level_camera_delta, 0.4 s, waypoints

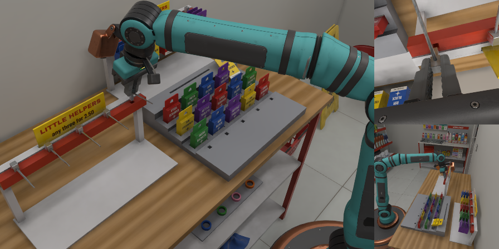R -137 614 806, -21 96 20, -69 0 -72, 13. Camera 854, 1 68 74, 100 -2 0

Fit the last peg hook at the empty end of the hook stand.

R500527500502500502487
